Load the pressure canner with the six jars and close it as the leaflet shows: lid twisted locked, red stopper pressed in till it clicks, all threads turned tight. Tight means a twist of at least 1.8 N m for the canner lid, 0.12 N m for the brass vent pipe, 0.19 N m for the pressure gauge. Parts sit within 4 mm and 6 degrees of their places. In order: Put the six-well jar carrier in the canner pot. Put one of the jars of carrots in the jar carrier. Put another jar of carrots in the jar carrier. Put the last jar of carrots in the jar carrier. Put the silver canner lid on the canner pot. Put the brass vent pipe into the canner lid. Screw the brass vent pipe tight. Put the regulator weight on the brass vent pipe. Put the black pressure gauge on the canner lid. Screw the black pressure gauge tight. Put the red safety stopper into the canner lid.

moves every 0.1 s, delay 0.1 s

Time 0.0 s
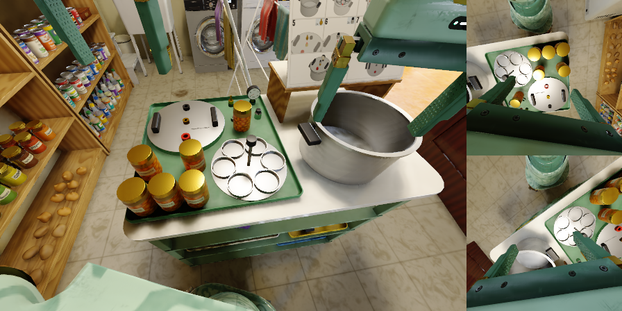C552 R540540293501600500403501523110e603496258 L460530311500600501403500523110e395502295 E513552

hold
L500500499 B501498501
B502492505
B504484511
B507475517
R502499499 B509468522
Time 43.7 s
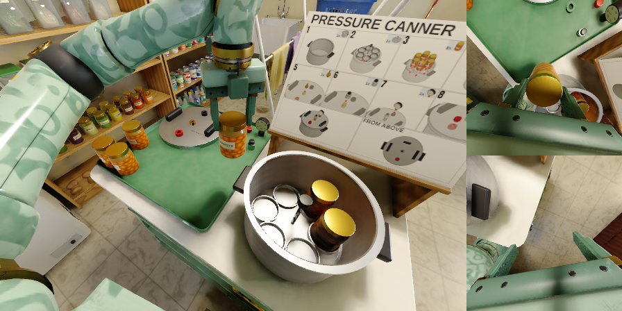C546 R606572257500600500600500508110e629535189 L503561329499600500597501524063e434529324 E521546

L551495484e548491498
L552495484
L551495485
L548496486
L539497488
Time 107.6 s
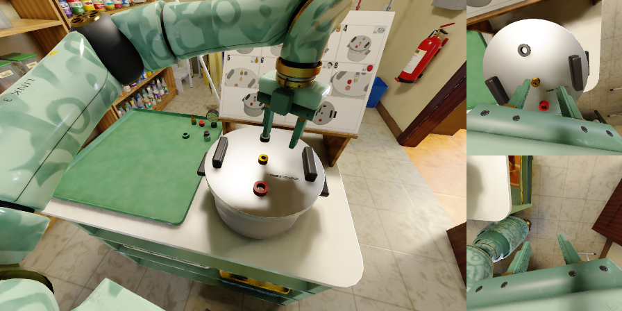C546 R606573258500600500600500509054e627535187 L523565323499600500577501437054e454521324 E521546

B497530422
B497528428
B497526433
B497525438
B497521447
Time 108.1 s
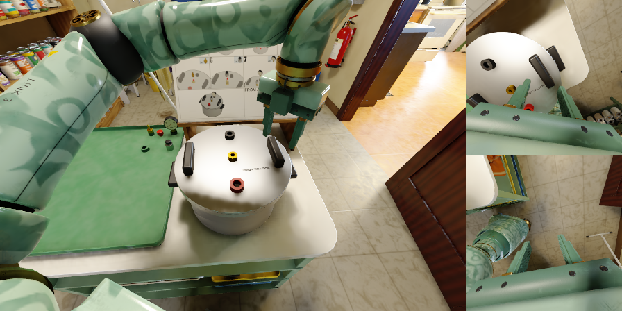C546 R606573258500600500600500509054e628535188 L523566323499600500577501436054e453521323 E521546

B497518454
B498514463
B498511473
B499507483
B500503492
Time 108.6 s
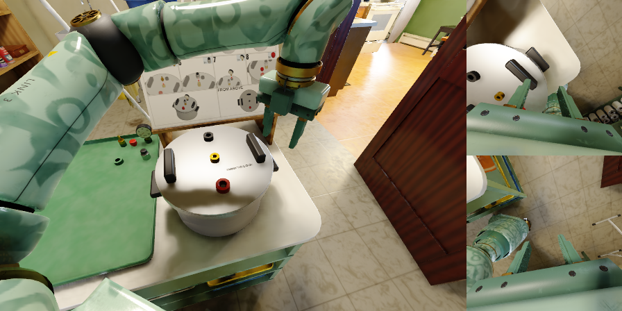C546 R606573258500600500600500509054e629535190 L523566323499600500577501437054e452521322 E520546

hold
hold
hold
hold
hold
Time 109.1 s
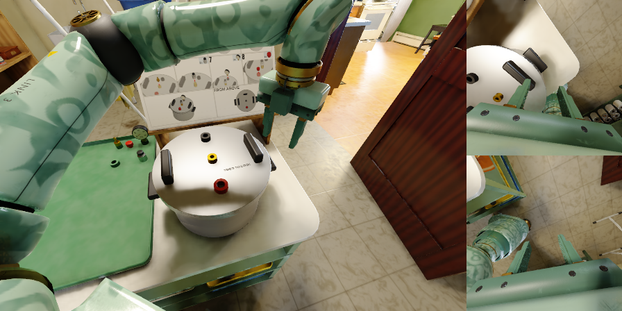C546 R606573258500600500600500509054e629535190 L523566323499600500577501436054e451521322 E521546

hold
L485500499500499500485
L469501498
L456502497500498500500
L450502496500498500500
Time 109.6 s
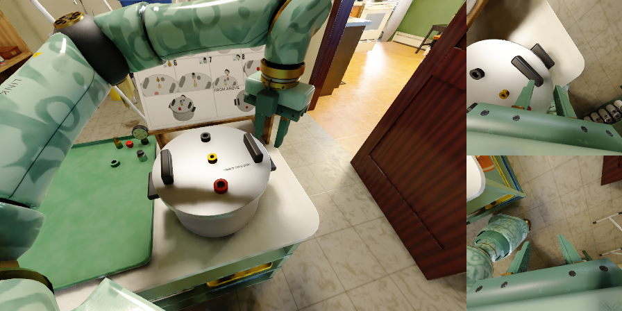C546 R606573258500600500600500509054e629535190 L512566322500600501578501438039e440522323 E521546

L447502496500498500500
L446502496500498500500
L446503496499498501500
L446503497499498501500
L446502497500498501500
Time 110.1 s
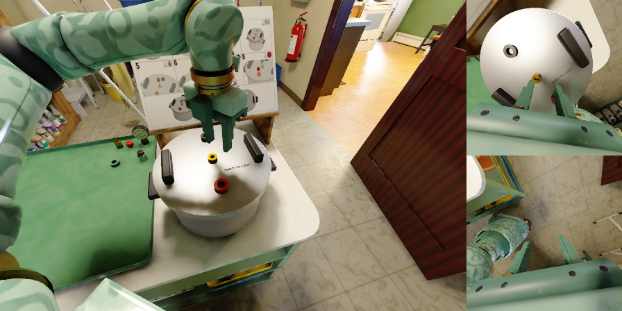C546 R606573258500600500600500509054e629535190 L484568321500600500581500441039e412525319 E521546

L446502496500498501500
L445502496499497501500
L445502496
L446503496500498500500
L446503496500498500500
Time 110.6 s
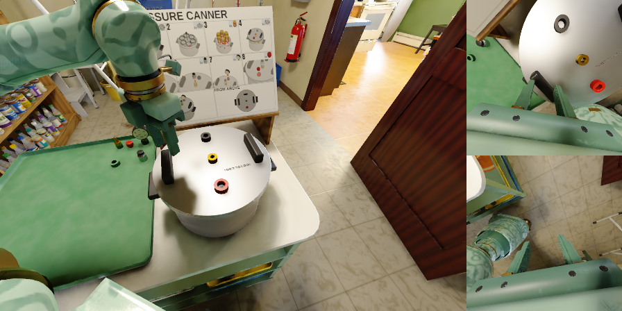C546 R606573258500600500600500509054e629535190 L455569319500600500583500444039e386529303 E521546

L446502496500498501500
L447503496500498501500
L446503498500497501500
L446503501
L449505508499498500500
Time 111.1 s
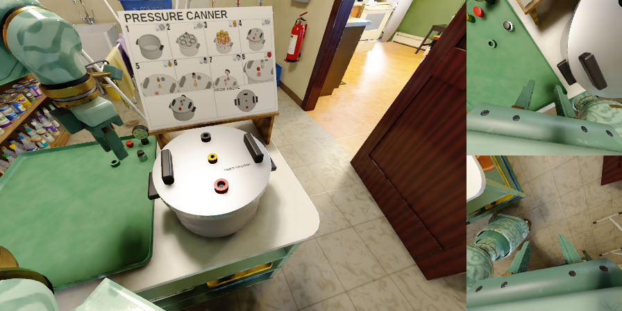C546 R606573258500600500600500509054e629535190 L427571319500600501585500448039e369538281 E521546

L452508517499497500500
L458510528500497501500
L463512536501497501500
L469513542
L474513545500498501500
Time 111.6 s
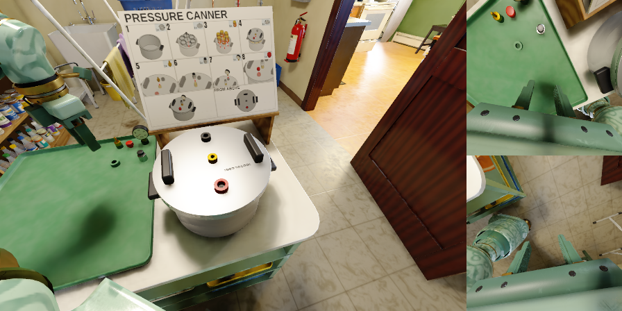C546 R606573258500600500600500509054e629535190 L406577334501600500588499452039e366540276 E521546

L476514547501498501500
L476514548501498501500
L476513547501498501500
L476514546501497500500
L477516545e519494530
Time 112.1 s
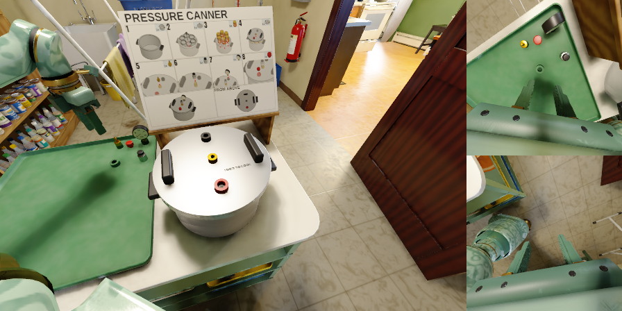C546 R606573258500600500600500509054e629535190 L393584359501600499590499456039e374538290 E521546

L478520543502498501500
L482527535502497501500
L487535525
L492533515501498501500
L496526507
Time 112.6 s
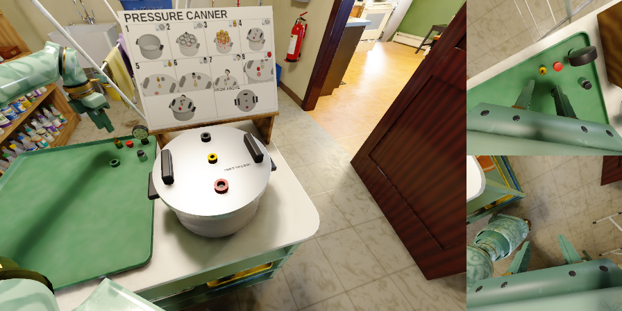C546 R606573258500600500600500509054e629535190 L385599374500600499591499459039e384540302 E521546

L498515502
hold
L500500500501500500500
hold
L500501499
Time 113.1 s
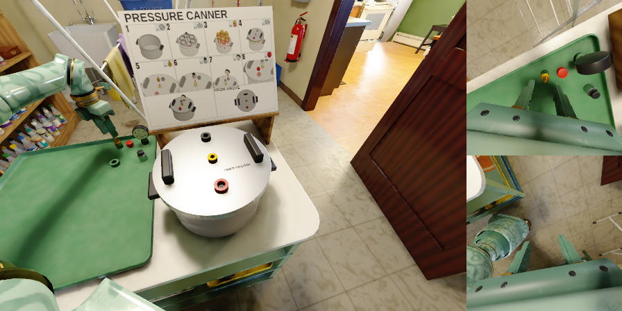C546 R606573258500600500600500509054e629535190 L385603375500600500591500459039e384541303 E521546

L500508500
L501516501
L502519502
L501520502501499500500
L501519501
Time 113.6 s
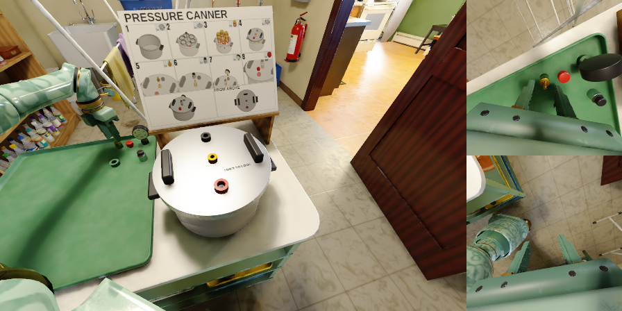C546 R606573258500600500600500509054e629535190 L385611376500600500592500460039e385544304 E521546

L501516501
L501509500
L500502500
hold
hold
hold
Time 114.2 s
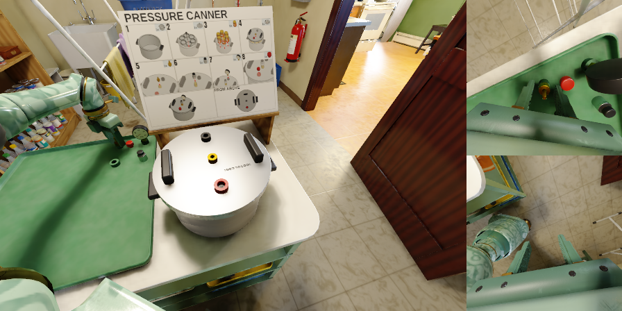C546 R606573258500600500600500509054e629535190 L386616376500600501592500460039e386546304 E521546

hold
hold
L500500500
hold
hold
hold
L501500499500500500461
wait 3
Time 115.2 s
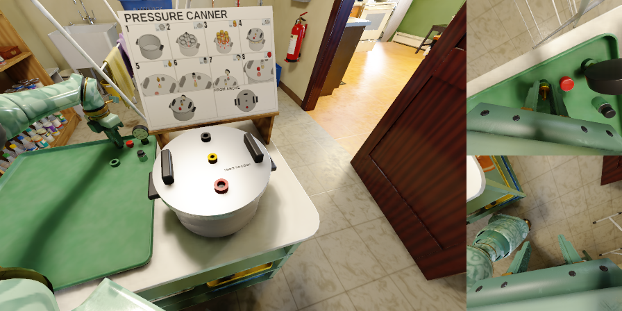C546 R606573258500600500600500509054e629535190 L386616376500600501592500460021e386546304 E521546

L500492499
L500479499
L500466499500495500500
L500458499500487500500
L500452499499479500500
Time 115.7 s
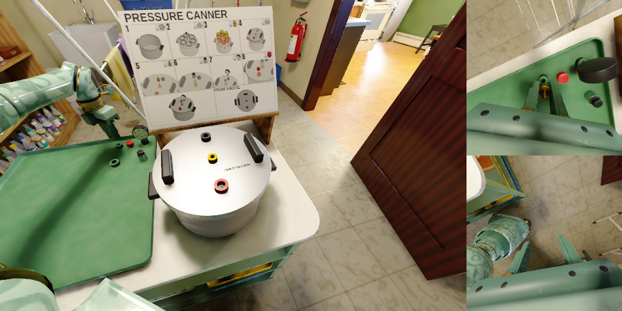C546 R606573258500600500600500509054e629535190 L386603376500600501595500469021e384542303 E521546

L501448499499475500500
L504447493499471500500
L509450483499468500500
L515461471499467500500
L520475460499468500500
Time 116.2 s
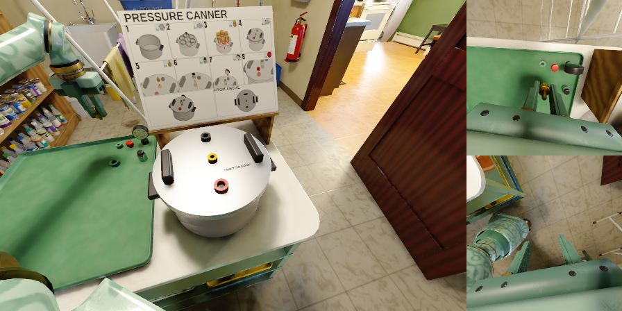C546 R606573258500600500600500509054e629535190 L390578369499600501598501521020e380535297 E521546

L523486454499470500500
L524493451499472499500
L525495450498473499500
L525495450498474499500
L528495451498473500500
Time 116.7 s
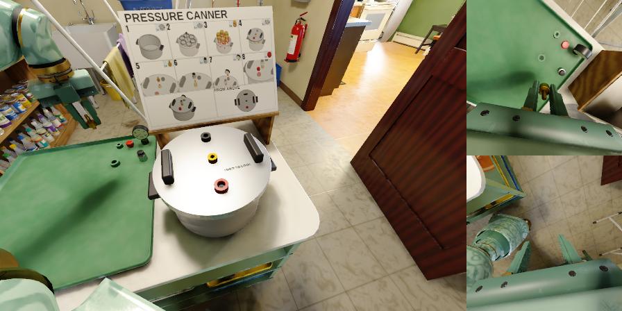C546 R606573258500600500600500509054e629535190 L402573344499600501574500567020e369538282 E521546

L531496454499472500500
L536497460499471500500
L542497468498470499500
L549497477498470499500
L553498487499472499500
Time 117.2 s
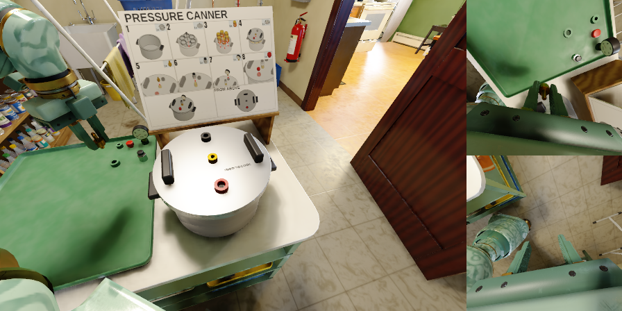C546 R606573258500600500600499509054e629535191 L423572325499600500529500596020e369538282 E521546

Re500501500 L554498494500473500500e521485535
L555498497500473500500e526483539
L555498498500473499500
L555499498500473499500
L556499498500473499500
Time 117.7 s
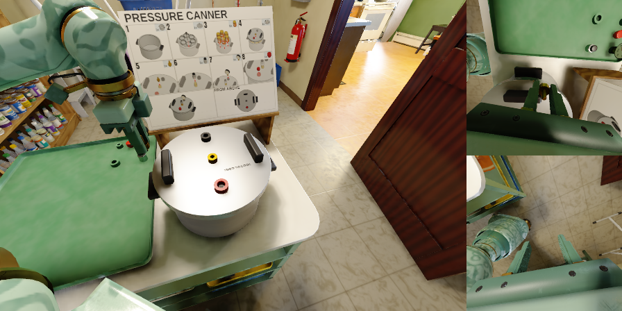C546 R606573258500600500600500509054e629536191 L452571323498600500479499598020e384531302 E521546

L555499498500474499500
L555499499500474499500
L553499499500475499500e552513532
L548499499500478499500e553533529
L538500498500482499500e548540522
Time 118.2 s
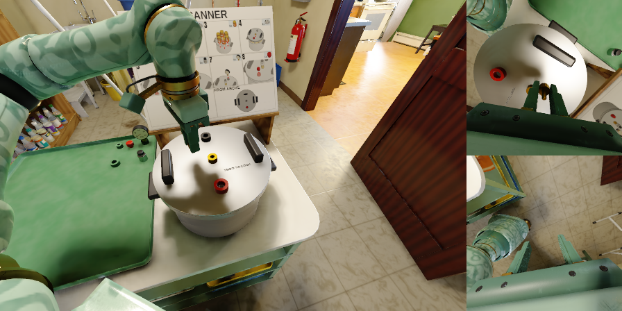C546 R606573258500600500600500509054e629536191 L479570323499600500438499579020e410536320 E521546

L526500498500487499500e534528512
L512500498500494499500e517513505
L503500499e504504501
hold
hold
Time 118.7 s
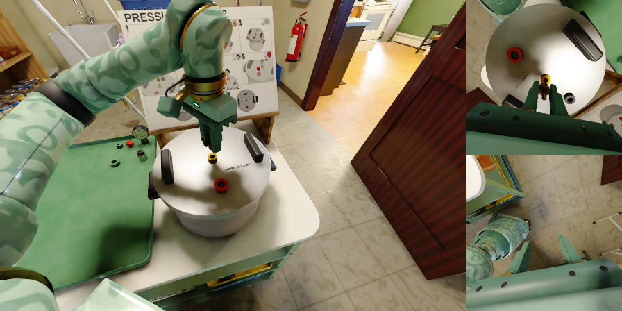C546 R606573258500600500600500509054e629536190 L486570322500600500430500571020e419543323 E521546

L498505499
L496511499
L496511499
L498508499
L500506500
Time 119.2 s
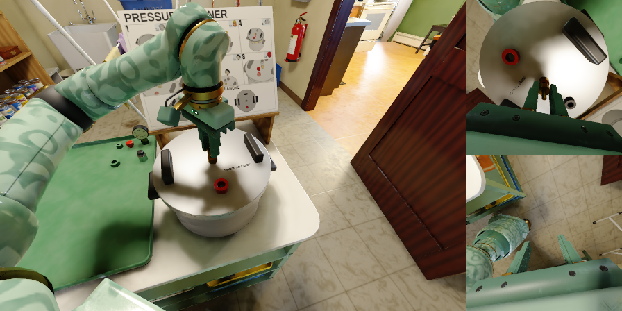C546 R606573258500600500600500509054e629536190 L485575322500600500430500571020e417546322 E521546

L500505500
L500505500
L500504499
L500502499
hold
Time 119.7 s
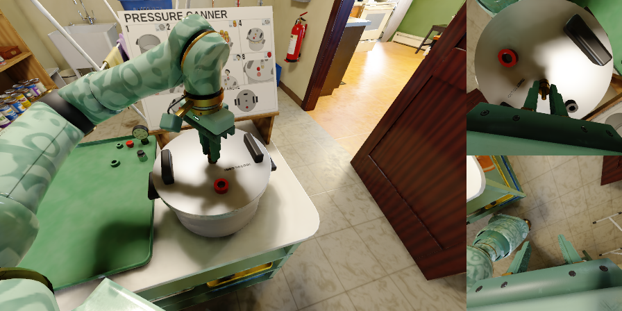C546 R606573258500600500600500509054e629536191 L485577322500600500430500571020e417548322 E521546

hold
L500501500500522500500e499499500
L500501500500545500500
L500501499500555500500
L500501499500555500500
L500501499500555500500
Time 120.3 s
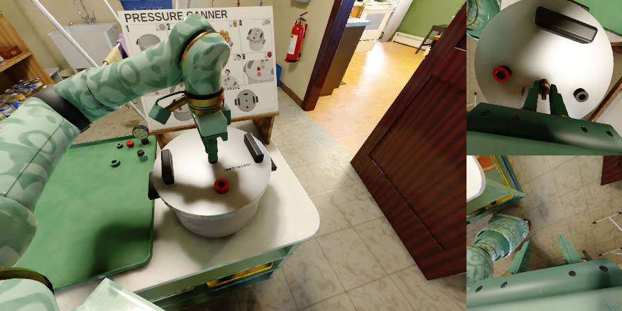C546 R606573258500600500600500509054e629536190 L485577322499600500484500599020e416543322 E521546

L500501498499556500500
L500501498499556500500
L500501498499556500500
L500501497499556500500
L500501497499556500500
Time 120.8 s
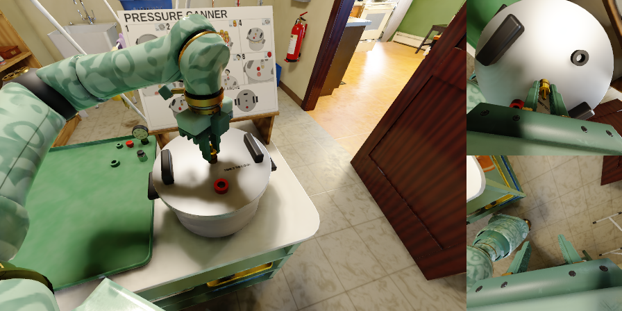C546 R606573258500600500600500509054e629536190 L485577323500600501576500566020e414537321 E521546

L500501497499556500500
L499501496499555500500
L499501496499555501500
L499501496499555501500
L499501496499556501500
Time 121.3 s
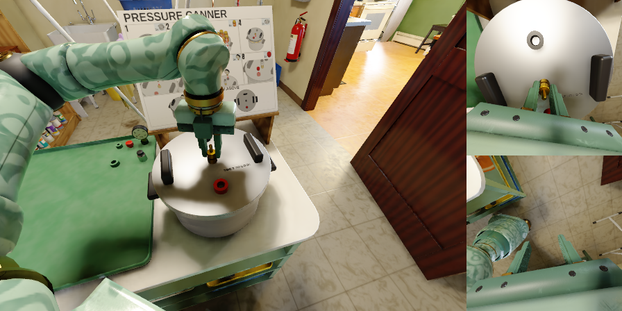C546 R606573258500600500600500509054e629536190 L485577323500600501595500469020e412531320 E521546

L498501496499555501500
L498501497499556501500
L497501497499555501500
L497501497499556501500
L497501497499554501500
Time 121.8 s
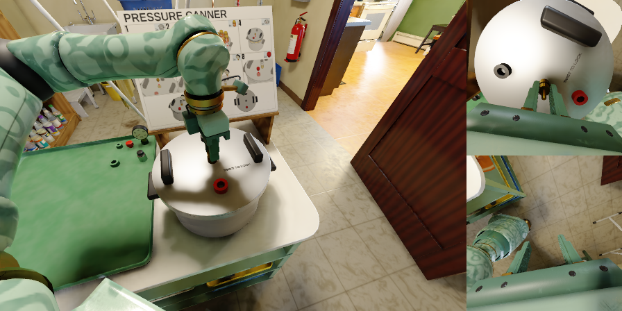C546 R606573258500600500600500509054e629536190 L485577322501600501523501403020e412526319 E521546

L497501498499554501500
L497500498500556501500
L497500499500556501500
L497500499500555501500
L497500499500555501500
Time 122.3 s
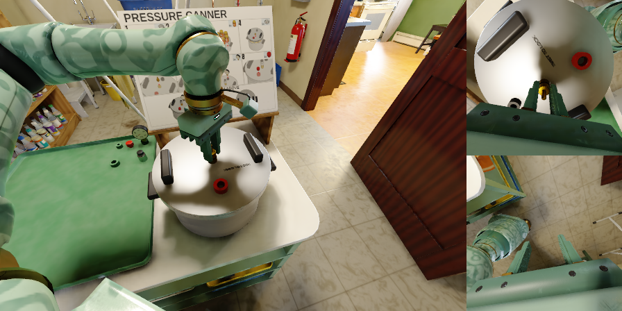C546 R606573258500600500600500509054e629536191 L485577322501600500430501429020e412523318 E521546

L498500500500556501500
L498500500500555501500
L498500500500555501500
L499500500500555501500
L499500500500553500500
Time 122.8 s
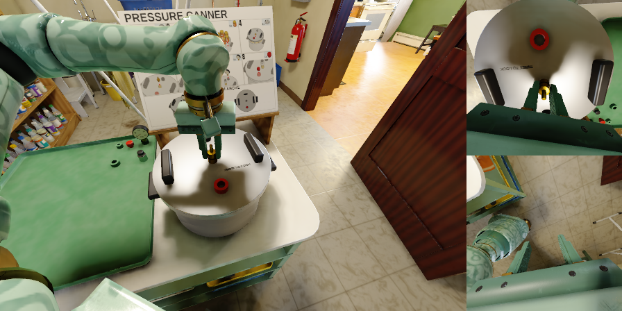C546 R606573258500600500600500509054e629536191 L485577322500600500403500523020e412519317 E521546

L499500500500537500500
L500500500501520500500
L500500500500513500500
L500500500500512500500
L500500500500513500500
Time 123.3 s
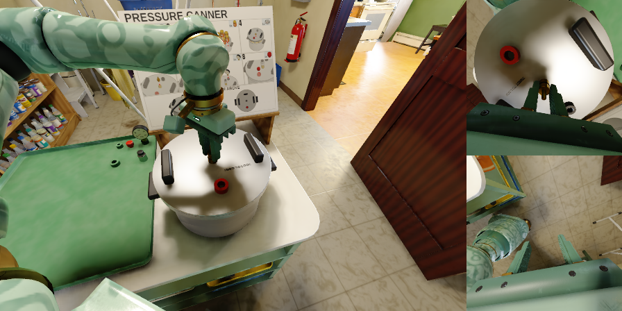C546 R606573258500600500600500509054e629536191 L485577322500600500427500569020e412518317 E521546

L501500499500513500500e502492498
L503501497500513500500e509462488
L501500499500509500500e511451482
hold
Le503491496
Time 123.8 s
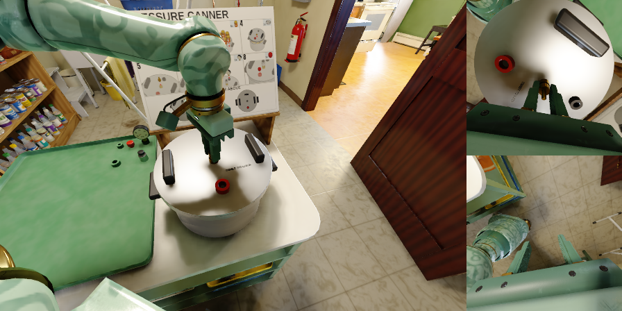C546 R606573258500600500600500509054e629536191 L485577322499600500443500582020e415504312 E521546

hold
hold
hold
L500499499
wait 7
L500499499500500500518
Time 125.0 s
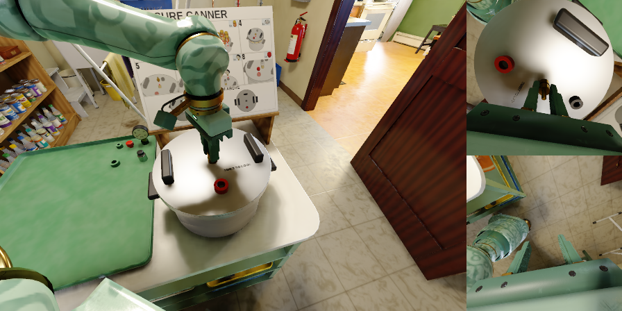C546 R606573258500600500600500509054e629536190 L484577322499600500442500582020e415503312 E521546

hold
hold
L499500500
hold
L499500501
L500499501501494499500e498504501
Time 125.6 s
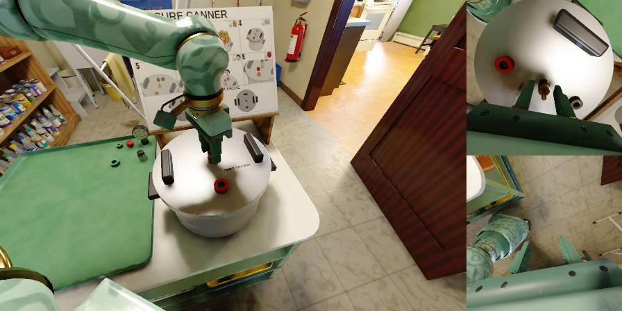C546 R606573258500600500600500509054e629536191 L484577322499600500443500582038e415504312 E521546

L500499501501475499500
L499500500500456500500
L499500499500448500500
L500500499500447500500
L500499500500447500500
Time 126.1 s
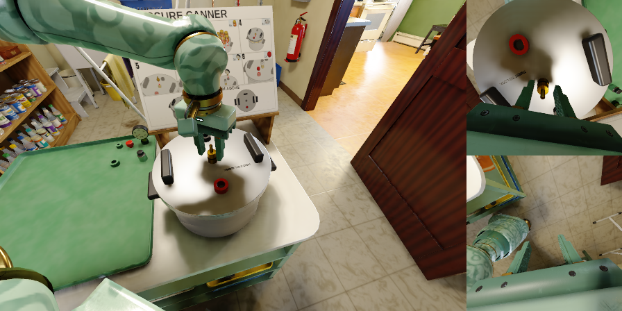C546 R606573258500600500600500509054e629536190 L484577322500600501402500521038e414505312 E521546

L500499500500447500500
L500499499500446499500e501500500
L500500499500447499500
L499500499500447500500
L500500500500447500500
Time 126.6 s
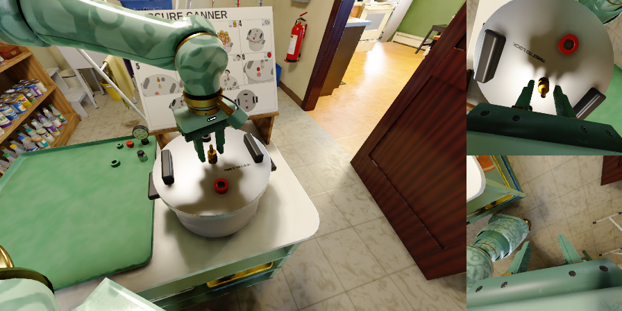C546 R606573258500600500600500509054e629536191 L484577323500600501428500430038e414506313 E521546

L500499500500446500500
L500499500500446500500e500500500
L500500500501447500500
L500500500501446500500
L499500499500447500500
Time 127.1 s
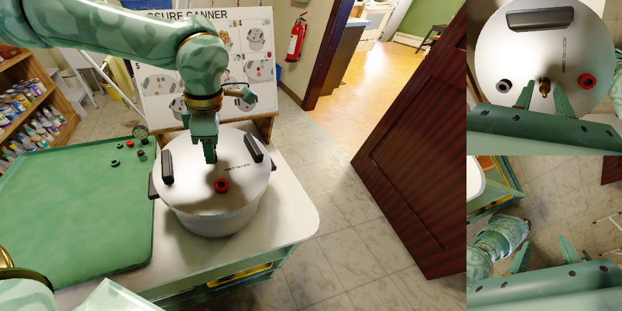C546 R606573258500600500600500509054e629536191 L484577323499600501520501402038e414507313 E521546

L499499499500447499500
L500499499500447499500e499499499
L500500500500447500500
L500500500500446500500
L500500500500447500500
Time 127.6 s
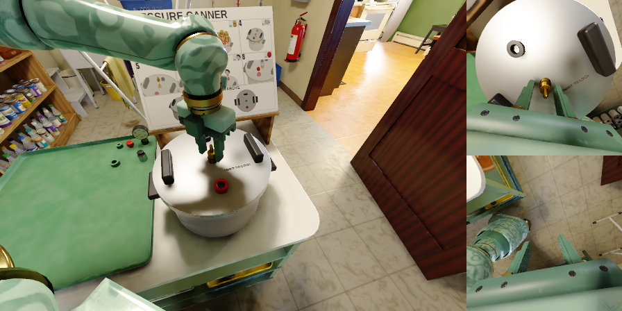C546 R606573258500600500600500509054e629536191 L484577323500600501593500463038e413508313 E521546

L499500499500447500500
L499499499500451500500
L500499499500470500500
hold
L500500500500499500500
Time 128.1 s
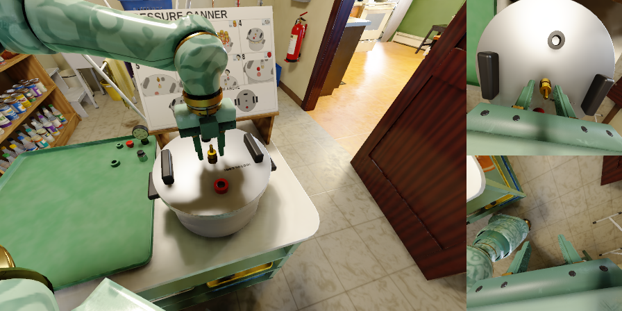C546 R606573258500600500600500509054e629536191 L484577323500600501596500527038e413509314 E521546

hold
L500500500500500500462
hold
hold
L498499498
L498499498500505500500
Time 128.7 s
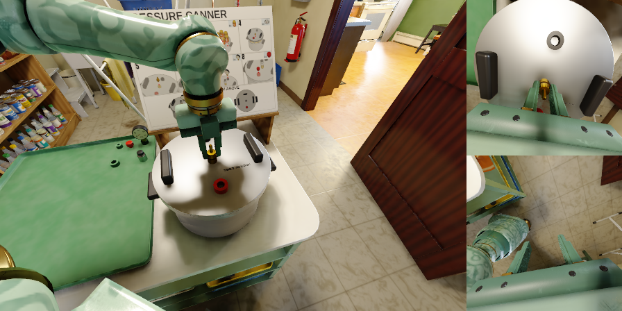C546 R606573258500600500600500509054e629536190 L485577323500600501596500528021e413509314 E521546

L498499498500524500500
L498499498500542501500e501495498
L498499498500550501500
L498499498500552500500
L497499498500552501500
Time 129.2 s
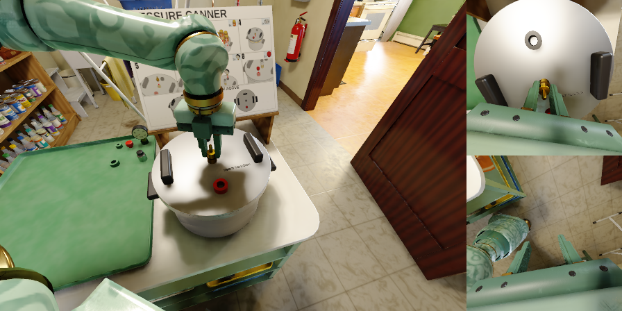C546 R606573258500600500600500509054e629536190 L485577323500600501595500468021e413508313 E521546

L497499498500553501500
L497499499500552501500e500495498
L497499499500552501500
L497499499500553501500
L496499499500553501500
